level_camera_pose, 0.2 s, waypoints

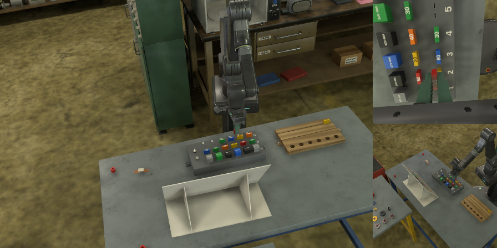R 118 1286 1461, 0 100 0, -22 0 98, 8. Base. Camera 1406, -6 64 76, 100 9 0
R529821615500600500478500598008 B500500500

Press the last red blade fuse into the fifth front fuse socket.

R515822614500600500478500598000
